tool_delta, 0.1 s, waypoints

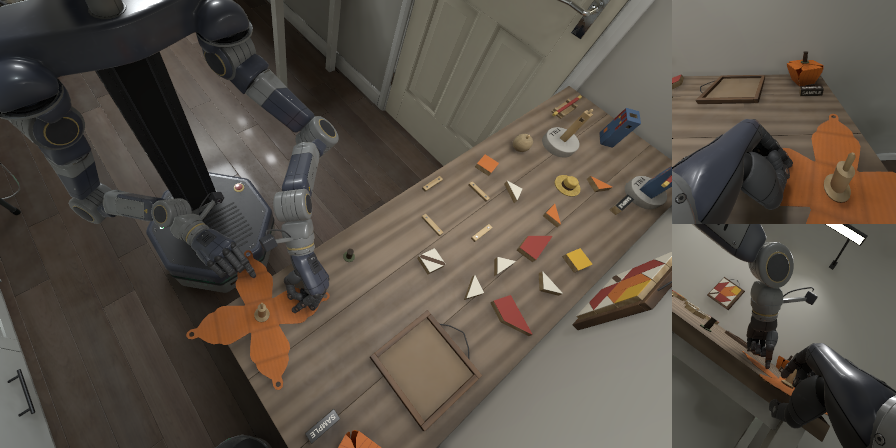R -145 790 284, 63 60 -50, 47 -80 -37, 22, tips 15 21 124, 15 72 125, 6 44 74, -10 40 66, -21 39 60. L -27 789 202, -35 82 -46, -80 1 61, 0, tips 21 -44 80, 17 -48 124, 6 -43 75, -10 -40 66, -22 -38 60. Base. Camera 802, 7 88 47, 100 -8 0

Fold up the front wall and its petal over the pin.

R507491492500501499499t500500500i500500501m500500500r500500500l500499499 L498500503499499499500t501500500i499495502m500500500r500500500l500500500 B500500500
